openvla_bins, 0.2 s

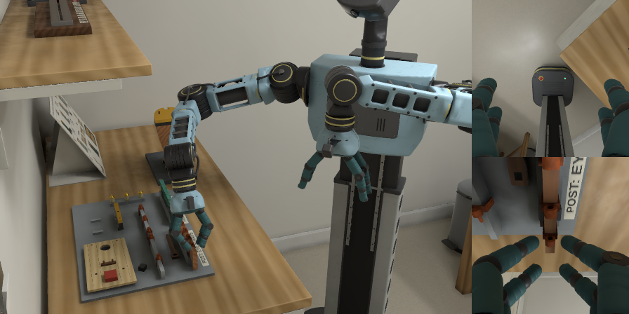R -108 217 1306, 15 99 7, 94 -16 30, 22, tips 18 -19 131, 19 19 131, -19 18 131, -19 -18 131. L 211 61 1101, 1 91 41, -90 -17 40, 112, tips 19 66 131, 19 -66 131, -19 -66 131, -19 66 131. Base. Camera 822, -1 -91 -41

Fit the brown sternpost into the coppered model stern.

128 115 122 131 128 129 50 128 128 128 128 128 128 128 128 128 128 128 128 128 128 128 128 128 128 255 128 128 128 128 128 128 128 128 128 128 128 128 128 128 128
